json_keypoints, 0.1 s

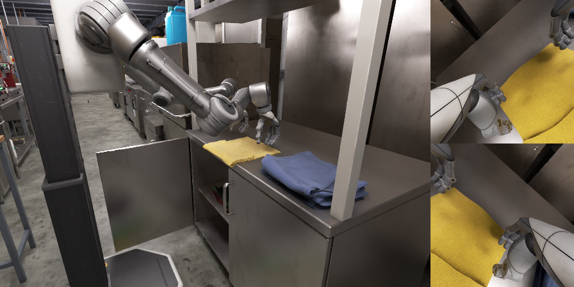R 687 -145 925, -29 -3 -96, 95 9 -29, 42, tips 14 21 134, 25 80 135, 6 80 135, -11 81 132. L 689 85 925, -29 4 -96, -95 10 29, 43, tips 14 -21 134, 24 -80 135, 6 -80 135, -11 -81 131. Base. Camera 19 -987 1280, 42 85 -32, 89 -45 -2
{"right": {"points": [721.7, -141.3, 1040.1, 657.0, -147.7, 934.5, 716.4, -141.7, 916.2], "thumb": [13.8, 21.4, 133.8], "index": [24.7, 80.2, 135.5], "middle": [6.5, 80.0, 135.1], "ring": [-11.4, 80.8, 131.5]}, "left": {"points": [723.3, 80.4, 1039.5, 658.8, 87.9, 933.9, 718.6, 81.5, 915.6], "thumb": [13.7, -20.9, 134.2], "index": [24.4, -79.7, 135.3], "middle": [6.2, -80.4, 135.2], "ring": [-11.3, -80.8, 131.1]}, "base": [0.0, 0.0, 0.000]}

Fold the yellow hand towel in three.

{"right": {"points": [725.1, -141.0, 1044.4, 664.3, -146.5, 936.5, 724.1, -140.5, 920.4], "thumb": [14.0, 22.0, 133.8], "index": [24.7, 80.1, 135.4], "middle": [6.4, 79.2, 135.1], "ring": [-11.4, 80.3, 131.4]}, "left": {"points": [726.2, 80.6, 1043.0, 665.5, 87.2, 935.1, 725.8, 80.7, 919.0], "thumb": [14.0, -20.8, 134.2], "index": [24.4, -79.0, 135.3], "ring": [-11.3, -80.6, 131.1]}, "base": [0.0, 0.1, 0.000]}
